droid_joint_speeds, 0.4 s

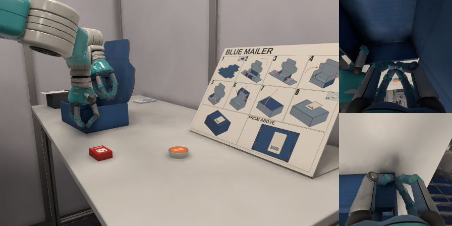R joints 69 30 -77 89 -105 76 113, 442 -70 30, 0 8 -100, -76 65 5, 7, tips 0 -14 119, 6 0 116, 0 7 117, -11 0 118. L joints 79 18 -73 65 -96 62 111, 538 -50 109, 13 -36 -92, 66 72 -19, 4, tips 0 9 122, 9 0 122, 0 -9 122, -8 0 122. Torso joints 521. Base. Camera 247 -930 244, 50 84 -21, 85 -52 -2

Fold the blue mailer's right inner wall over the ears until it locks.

[0.00, 0.00, 0.00, 0.00, 0.00, 0.00, 0.00, 1.00, 0.000, 0.000, 0.000, 0.000, 0.000, 0.000, 0.000, 0.000, 0.000, 0.000, 0.000, 0.000, 0.00, -0.03, 0.00, -0.04, 0.00, 0.00, -0.01, 1.00, 0.000, 0.006, 0.005, 0.012, 0.000, 0.009, 0.000, -0.010, 0.008, -0.010, 0.000, 0.008, 0.000, 0.000, 0.000, 0.000]
